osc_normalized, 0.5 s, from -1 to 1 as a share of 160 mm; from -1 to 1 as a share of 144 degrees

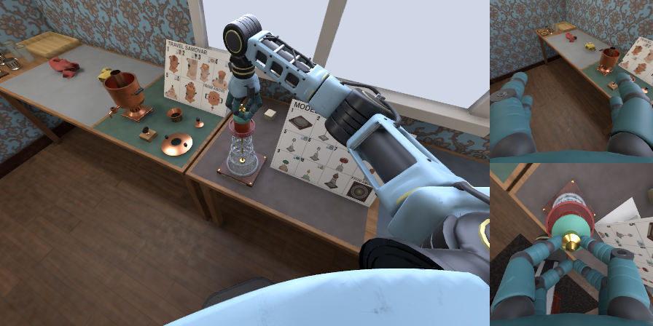R 589 -172 315, 2 -2 -100, 13 -99 2, 18, tips 19 -17 131, 19 17 131, -19 8 128, -19 -5 128. L 470 501 509, 91 16 -38, 17 -98 0, 112, tips 19 66 131, 19 -66 131, -19 -66 131, -19 66 131. Base. Head -18 54. Camera 123 -21 722, 56 -18 -81, -31 -95 0

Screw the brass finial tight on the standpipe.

[0.022, 0.056, 0.005, 0.002, 0.001, -0.205, 0.67, -0.001, -0.067, 0.018, 0.000, 0.098, 0.031, 0.000, 0.034, 0.008, 0.000, -0.033, 0.008, 0.000, 0.000, 0.000, 0.000, 0.000, 0.000, -1.00, 0.000, 0.000, 0.000, 0.000, 0.000, 0.000, 0.000, 0.000, 0.000, 0.000, 0.000, 0.000, 0.000, 0.000, 0.000, 0.000, 0.000]
